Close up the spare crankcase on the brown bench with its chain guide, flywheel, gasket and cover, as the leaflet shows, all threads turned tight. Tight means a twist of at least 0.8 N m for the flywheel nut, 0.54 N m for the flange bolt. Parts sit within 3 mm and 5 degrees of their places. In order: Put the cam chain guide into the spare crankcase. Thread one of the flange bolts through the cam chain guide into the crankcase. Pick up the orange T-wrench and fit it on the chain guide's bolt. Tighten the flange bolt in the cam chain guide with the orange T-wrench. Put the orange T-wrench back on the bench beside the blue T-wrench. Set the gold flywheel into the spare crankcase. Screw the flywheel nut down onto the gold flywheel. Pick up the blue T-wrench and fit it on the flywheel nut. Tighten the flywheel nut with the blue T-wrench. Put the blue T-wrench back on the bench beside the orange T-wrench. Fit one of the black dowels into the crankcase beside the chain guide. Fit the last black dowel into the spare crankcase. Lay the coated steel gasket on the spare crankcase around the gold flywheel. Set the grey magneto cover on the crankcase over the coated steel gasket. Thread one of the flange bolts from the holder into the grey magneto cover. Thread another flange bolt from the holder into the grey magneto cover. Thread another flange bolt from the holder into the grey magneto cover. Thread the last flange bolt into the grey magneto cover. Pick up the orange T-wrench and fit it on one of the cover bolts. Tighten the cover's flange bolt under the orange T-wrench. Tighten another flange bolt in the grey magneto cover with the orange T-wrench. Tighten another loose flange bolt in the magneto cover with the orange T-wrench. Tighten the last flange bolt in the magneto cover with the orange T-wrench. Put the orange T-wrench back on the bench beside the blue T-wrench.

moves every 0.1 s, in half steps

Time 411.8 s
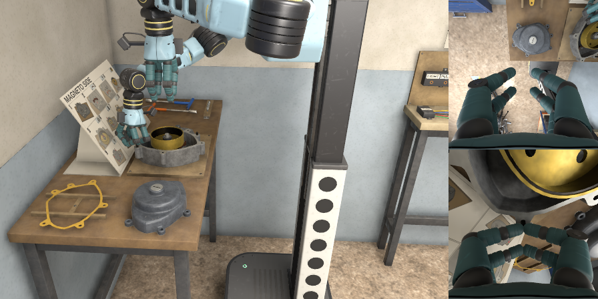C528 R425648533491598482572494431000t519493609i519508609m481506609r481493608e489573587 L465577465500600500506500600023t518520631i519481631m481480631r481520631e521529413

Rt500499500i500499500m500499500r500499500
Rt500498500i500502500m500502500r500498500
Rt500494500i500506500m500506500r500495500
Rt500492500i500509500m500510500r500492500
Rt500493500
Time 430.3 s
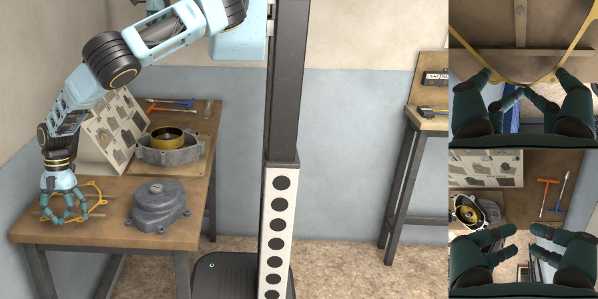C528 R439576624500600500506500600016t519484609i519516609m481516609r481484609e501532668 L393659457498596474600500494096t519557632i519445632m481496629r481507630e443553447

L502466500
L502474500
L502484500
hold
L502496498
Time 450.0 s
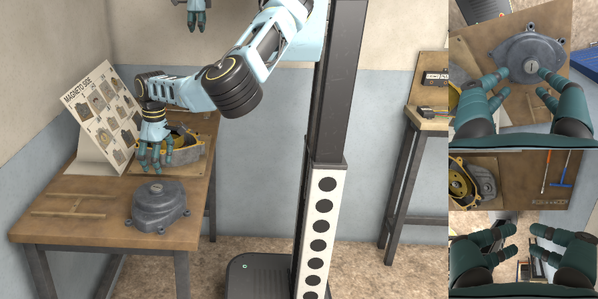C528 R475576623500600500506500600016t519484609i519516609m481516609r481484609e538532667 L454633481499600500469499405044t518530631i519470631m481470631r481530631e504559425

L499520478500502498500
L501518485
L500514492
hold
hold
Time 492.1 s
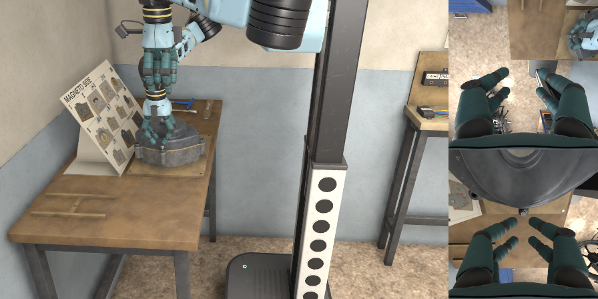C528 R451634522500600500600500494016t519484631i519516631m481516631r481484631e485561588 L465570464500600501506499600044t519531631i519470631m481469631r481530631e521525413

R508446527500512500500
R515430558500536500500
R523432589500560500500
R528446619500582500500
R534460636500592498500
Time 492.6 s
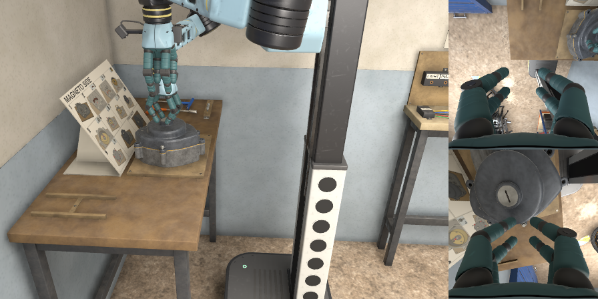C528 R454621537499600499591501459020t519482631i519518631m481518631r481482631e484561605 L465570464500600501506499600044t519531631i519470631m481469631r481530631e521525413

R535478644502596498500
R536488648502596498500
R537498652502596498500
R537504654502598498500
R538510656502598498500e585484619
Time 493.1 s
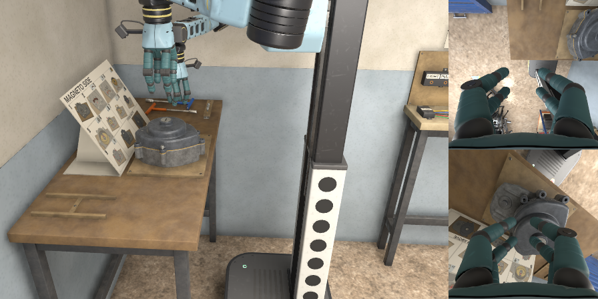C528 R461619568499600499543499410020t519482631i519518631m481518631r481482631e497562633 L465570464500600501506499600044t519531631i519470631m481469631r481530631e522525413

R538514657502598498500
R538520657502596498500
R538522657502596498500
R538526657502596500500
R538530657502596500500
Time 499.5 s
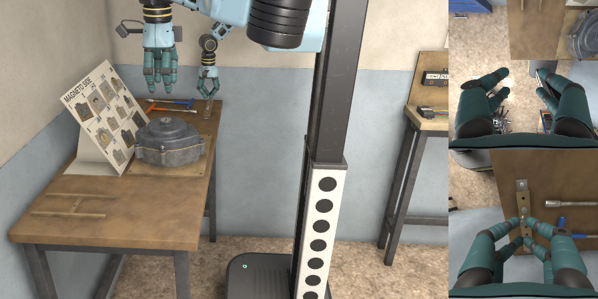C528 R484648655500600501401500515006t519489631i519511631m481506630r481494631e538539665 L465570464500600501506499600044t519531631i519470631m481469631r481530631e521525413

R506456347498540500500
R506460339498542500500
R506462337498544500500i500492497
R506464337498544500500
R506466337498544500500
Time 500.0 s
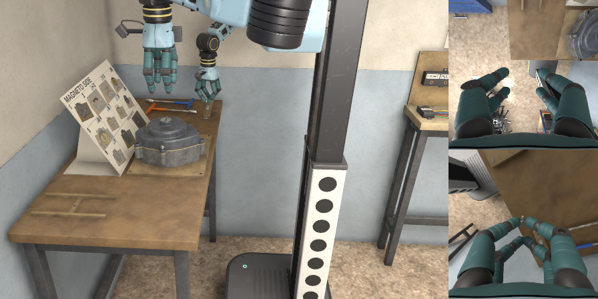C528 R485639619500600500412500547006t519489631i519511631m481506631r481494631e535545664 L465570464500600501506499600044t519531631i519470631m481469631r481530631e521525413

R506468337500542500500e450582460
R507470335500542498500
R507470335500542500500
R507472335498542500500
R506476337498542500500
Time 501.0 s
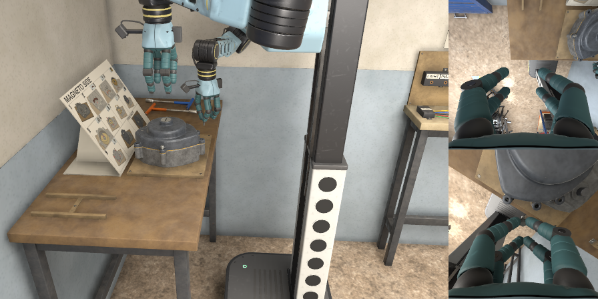C528 R486630554500600501452500588006t519489631i519511631m481506631r481494631e514581627 L465570464500600501506499600044t519531631i519470631m481469631r481530631e521525413

R506516431
R505522456
R504520479
R502512491498502500500
hold
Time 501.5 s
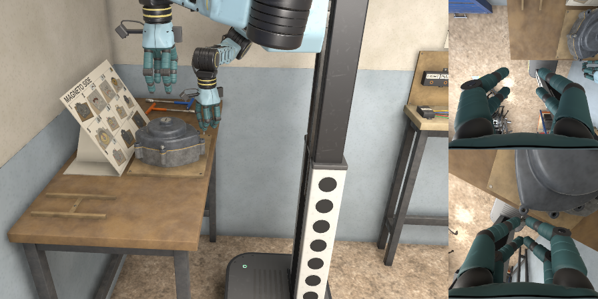C528 R487634546501600500457500590006t519489631i519511631m481506631r481494631e513584618 L465570464500600501506499600044t519531631i519470631m481469631r481530631e521525413

hold
R502500502500500502500
hold
hold
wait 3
R503500503
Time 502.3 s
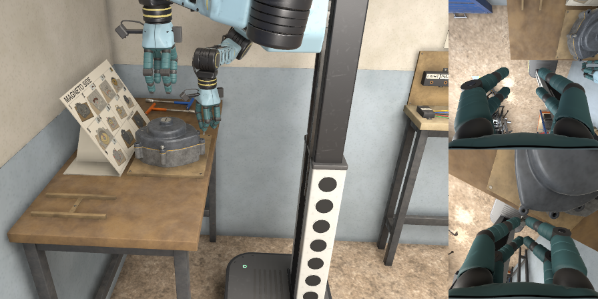C528 R487634546500600500457500590006t519489631i519511631m481506631r481494631e513584618 L465570464500600501506499600044t519531631i519470631m481469631r481530631e521525413

R503500505
hold
hold
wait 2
R500502500
R496504501
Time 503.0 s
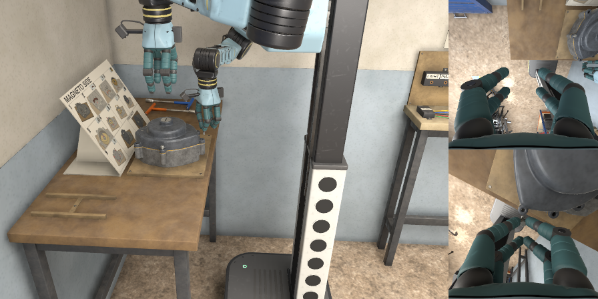C528 R487634546500600500457500590006t519489631i519511631m481506631r481494631e513584618 L465570464500600501506499600044t519531631i519470631m481469631r481530631e521525413

R494504501
R494504501
hold
R500502502
hold
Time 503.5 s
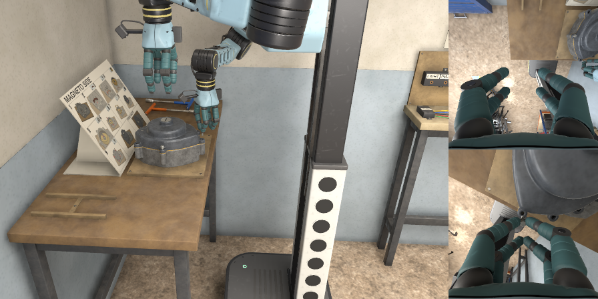C528 R486635546500600500457500590006t519489631i519511631m481506631r481494631e513584618 L465570464500600501506499600044t519531631i519470631m481469631r481530631e521525413

hold
R502500502
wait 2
R500502500
R498506498
R498508498
R498510498
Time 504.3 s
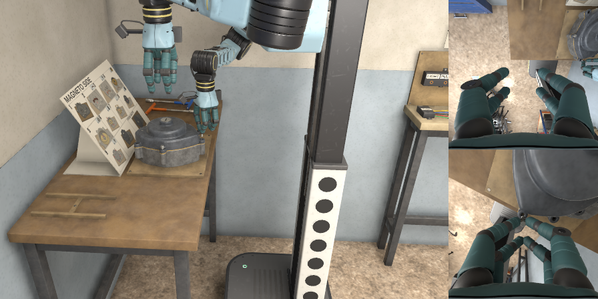C528 R485636546500600500457500590006t519489631i519511631m481506631r481494631e513584617 L465570464500600501506499600044t519531631i519470631m481469631r481530631e521525413

R498510500
R500512500
R500510502t500503499i500493497m500494497r500506497
R500510502t500504499i500493497m500493497r500507497
R498508502
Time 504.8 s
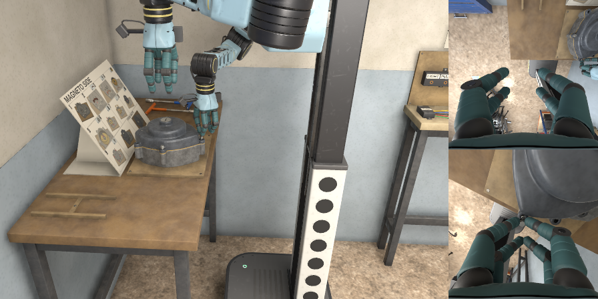C528 R485638545500600500457500590006t519488631i519510630m481506631r481494631e513584617 L465570464500600501506499600044t519531631i519470631m481469631r481530631e521525413

R498508500t500505498
hold
hold
hold
R498498502
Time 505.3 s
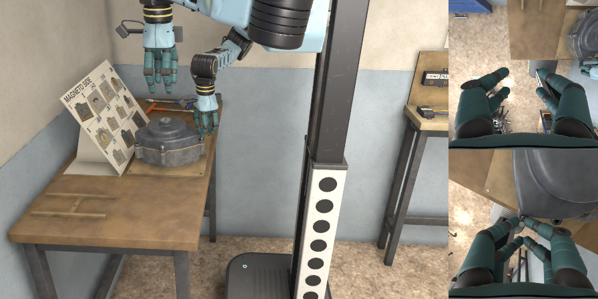C528 R485639545500600500457500590005t519487631i519509629m481506631r481494631e513585616 L465570464500600501506499600044t519531631i519470631m481469631r481530631e521525413

R498494502
R498492502
R500488502
R503488503
R505486505
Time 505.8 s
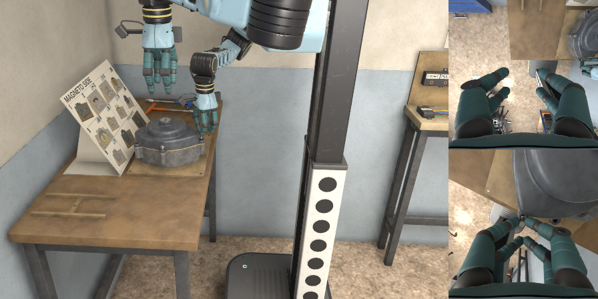C528 R485637545500600500457500590006t519488631i519510630m481506631r481494631e513584617 L465570464500600501506499600044t519531631i519470631m481469631r481530631e521525413

R507488505i500497499m500495498r500505498
R507488505t500504498m500496498r500504498
R507492505t500504499
Rt500503499
hold
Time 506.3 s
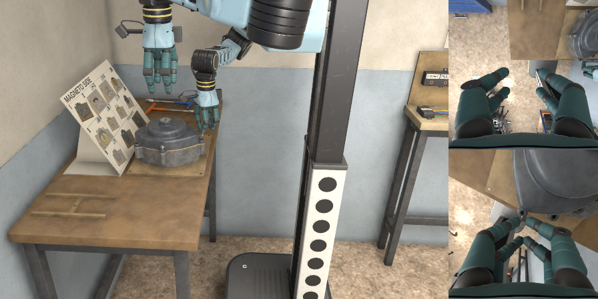C528 R486635546500600500457500590006t519488631i519511631m481507631r481494631e513584617 L465570464500600501506499600044t519531631i519470631m481469631r481530631e521525413

hold
R500502500
R498506500
R498508498
R498510498
R500510498
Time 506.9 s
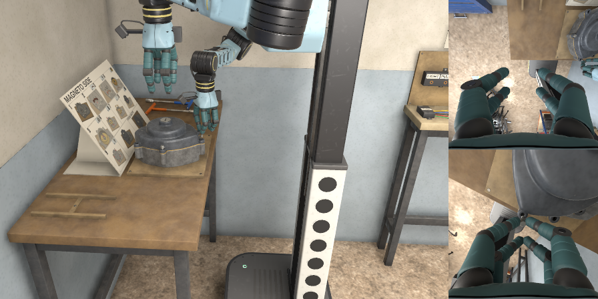C528 R485637546500600500457500590006t519488631i519511631m481507630r481494631e513584617 L465570464500600501506499600044t519531631i519470631m481469631r481530631e521525413

R500512500
R502510502
R502508502
R500508502
R500506502
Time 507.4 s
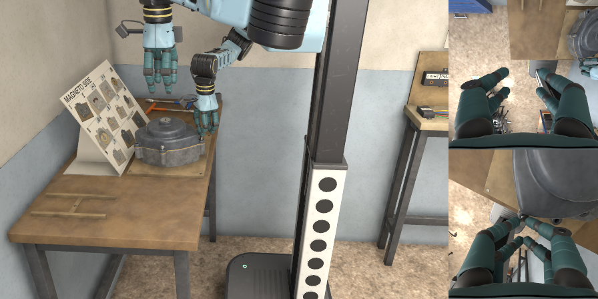C528 R485639545500600500457500590006t519488631i519511630m481507630r481494631e513585617 L465570464500600501506499600044t519531631i519470631m481469631r481530631e521525413

hold
hold
R498502502t500504499i500495499m500494498r500506498
Rt500505498r500507497
Ri500494498m500493497
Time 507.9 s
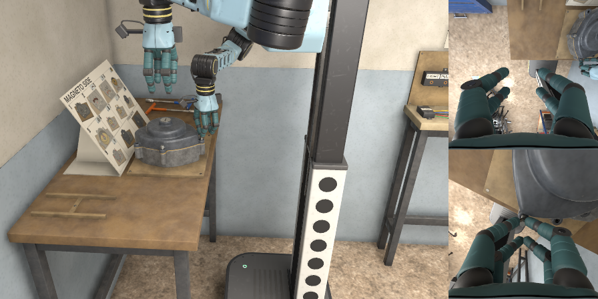C528 R485639545500600500457500590006t519488631i519510630m481507631r481494631e514585616 L465570464500600501506499600044t519531631i519470631m481469631r481530631e521525413

Rt500506498i500494498m500492497r500508497
R498504502
R498508502e494496501
R498512502
R498514502
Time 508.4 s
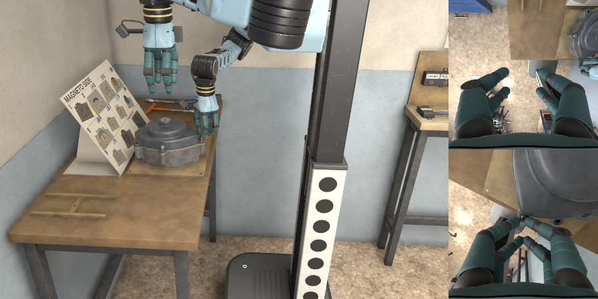C528 R485640545500600500457500590005t519488631i519509630m481506631r481494631e513584617 L465570464500600501506499600044t519531631i519470631m481469631r481530631e521525413

R498516500
R498516500
R496514501
hold
hold
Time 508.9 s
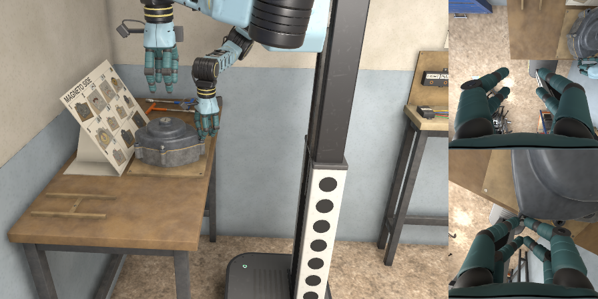C528 R486641545499600500457499590005t519488631i519509629m481506631r481494631e513585617 L465570464500600501506499600044t519531631i519470631m481469631r481530631e521525413

Ri500497499
hold
hold
hold
Rt500505498i500497500m500494497r500506497
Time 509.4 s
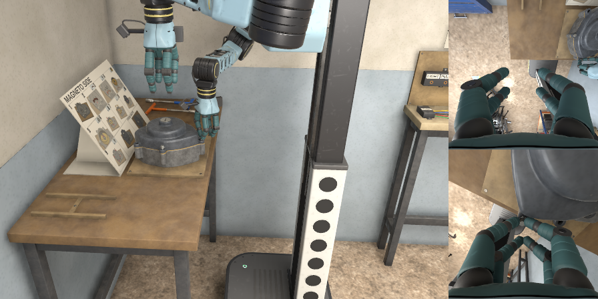C528 R486642545499600500457499590005t519488631i519509629m481506631r481494631e514585617 L465570464500600501506499600044t519531631i519470631m481469631r481530631e521525413

R496506501t500502499i500499500m500498499r500502499
Rt500499500i500501500m500501500r500499500
Rt500497500i500504500m500503500r500497500
Rt500496500i500506501m500505500r500495500
hold
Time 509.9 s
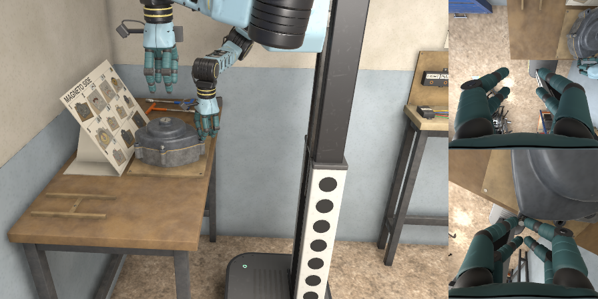C528 R486642545499600500457499590008t519485631i519509627m481509631r481491631e514585617 L465570464500600501506499600044t519531631i519470631m481469631r481530631e521525413

hold
Rt500501500i500507503m500501500r500499500
Rt500501500i500508503
R495498503
R495490503i500509503
R495470503i500510503
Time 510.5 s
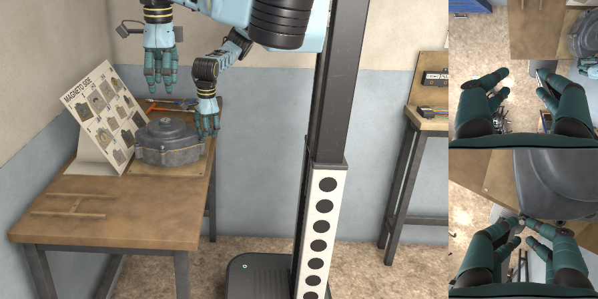C528 R486641545500600500457500590011t519484631i519511628m481512631r481489631e513585617 L465570464500600501506499600044t519531631i519470631m481469631r481530631e521525413

R494450501i500510503
R496452501i500509503
R500470502
R503486503i500497500m500504500r500495500
hold
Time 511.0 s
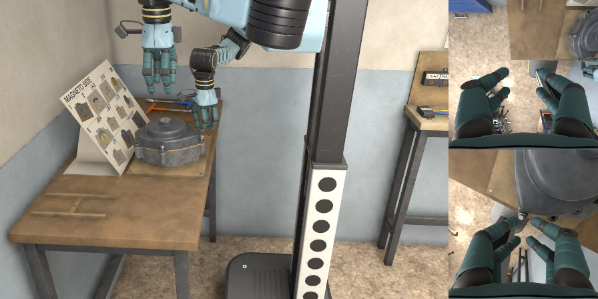C528 R485634545500600500457500590018t519484631i519519631m481513631r481487631e512584617 L465570464500600501506499600044t519531631i519470631m481469631r481530631e521525413

Ri500496500m500504500
hold
hold
R504506499500510500500t499499500i500501500m500501500r500499500
R507512496500520500500i500501500
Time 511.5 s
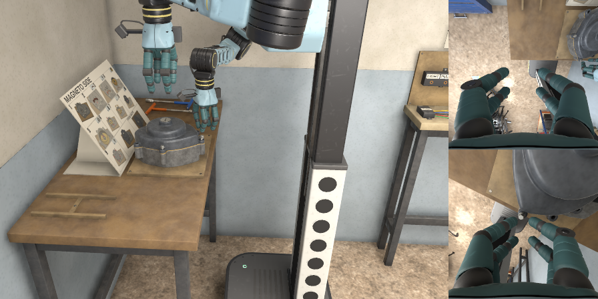C528 R485634545500600500460500591016t519483631i519516631m481516631r481484631e512584617 L465570464500600501506499600044t519531631i519470631m481469631r481530631e521525413

R509516494500528500500
R511518494500532500500
R509518496500532500500
R509518496500530500500e513508493
R506512499500520500500
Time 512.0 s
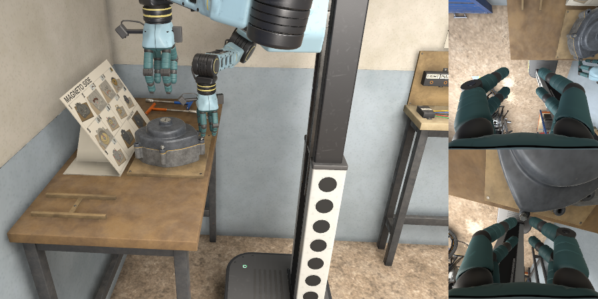C528 R486638544500600500481500598017t518483631i519517631m481517631r481483631e516586614 L465570464500600501506499600044t519531631i519470631m481469631r481530631e521525413

hold
hold
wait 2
R502504502
R502506502
R502510502
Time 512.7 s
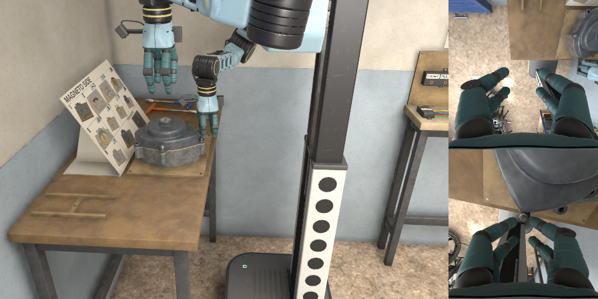C528 R487639544500600500483500599017t518483631i519517631m481517631r481483631e516587614 L465570464500600501506499600044t519531631i519470631m481469631r481530631e521525413

R502510502
R502510502
R502508502
hold
hold
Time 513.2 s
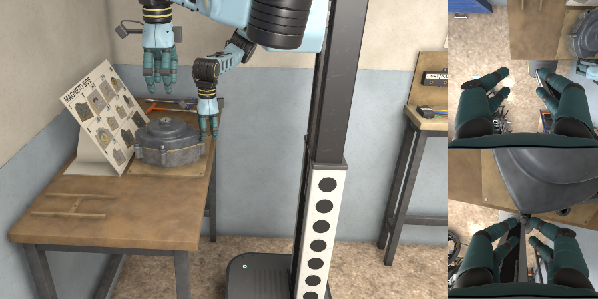C528 R487641544501600500483500599017t518483631i519517631m481517631r481483631e517587614 L465570464500600501506499600044t519531631i519470631m481469631r481530631e521525413

hold
Rt500505500i500495500m500495500r500506500
hold
Rt500505500m500495500r500506500
Rt500505500i500499500m500495500r500506500
Rt500505500i500501500m500495500r500506500
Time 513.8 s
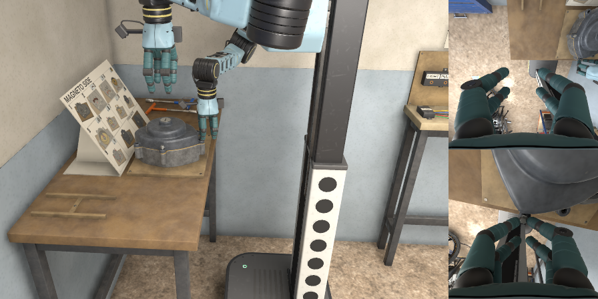C528 R487641544500600500483500599009t518488631i519514631m481511631r481490631e517587614 L465570464500600501506499600044t519531631i519470631m481469631r481530631e521525413

Rt501500500m500495500r500506500
Rt500499500m500495500
Rt500503499i500494498m500497498r500504498
Rt500508497i500489496m500492496r500508495
hold
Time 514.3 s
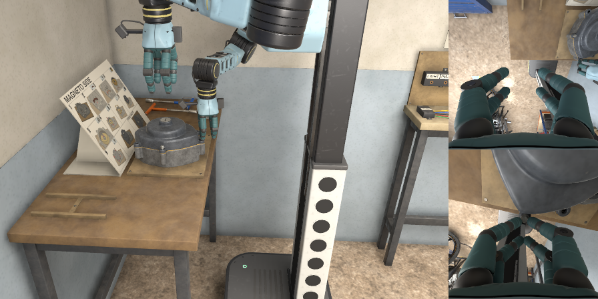C528 R487641544500600500483500599006t518491631i519513631m481507631r481495631e517587614 L465570464500600501506499600044t519531631i519470631m481469631r481530631e521525413

Rt500504499i500494498m500495498r500505498
Ri500494498
Rt500503499r500505498
hold
Ri500493498
hold
Rt500504498r500506497
Rm500494497
Rt500503499i500494498m500496498r500504498
Rt500501500i500498499m500499499r500501499
Rt500498500i500501500m500501500r500499500
Rt500496500i500503500m500503500r500497500
Rt500495500i500505500m500505500r500495500
Rt500492500i500508500m500508500r500491500
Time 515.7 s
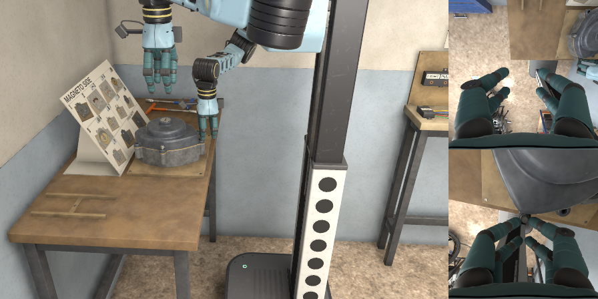C528 R487641544500600500483500599013t518488631i519517631m481511631r481491631e517587614 L465570464500600501506499600044t519531631i519470631m481469631r481530631e521525413

Rt500494500i500505500r500492500
R502500502t500497500i500499500r500494500
R502498502
R502494502
R502486502i500498500
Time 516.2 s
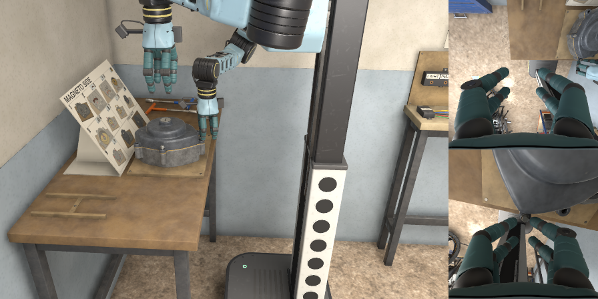C528 R487641544500600500483500599018t518483631i519518631m481516631r481484631e517587614 L465570464500600501506499600044t519531631i519470631m481469631r481530631e521525413

R500470502
R500458502
R502462502
hold
R502490502
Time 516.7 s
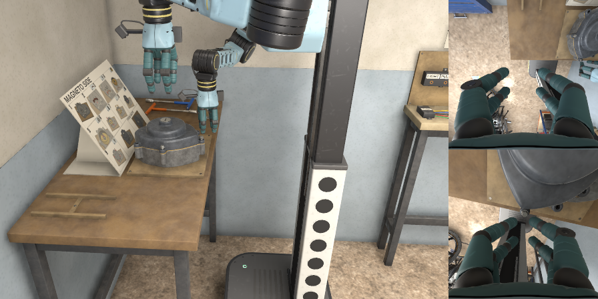C528 R487635544500600500483500599017t518483631i519517631m481516631r481484631e516587614 L465570464500600501506499600044t519531631i519470631m481469631r481530631e521525413

hold
hold
hold
R502488526500494500500t500498500i500502500m500502500r500498500
R501478553500484500500
R499480590498470500500e504470585
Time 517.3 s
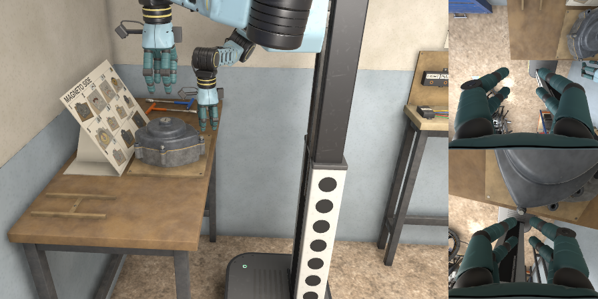C528 R486633547500600500480500598019t518482631i519518631m481518631r481482631e516586617 L465570463500600501506499600044t519531631i519470631m481469631r481530631e521525413

R499490617498460500500e510456610
R498500640500452500500e521440626
R498506652500448500500e534426630
R498512660502448500500e544414626
R498516662502448500500e550404616
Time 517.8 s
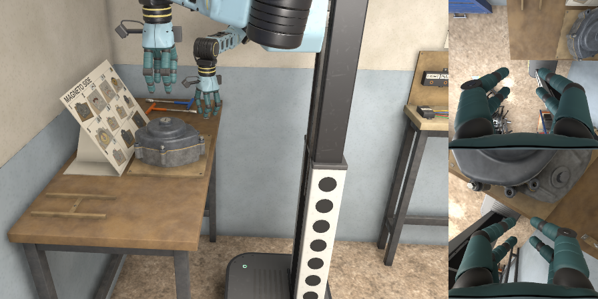C528 R485633575500600500448500586021t518481631i519519631m481518631r481482631e521573643 L465570464500600501506499600044t519531631i519470631m481469631r481530631e521525413

R498518662502448500500
R498520662500446500500
R496522662500446500500
R496522662500448500500
R496524662500448500500
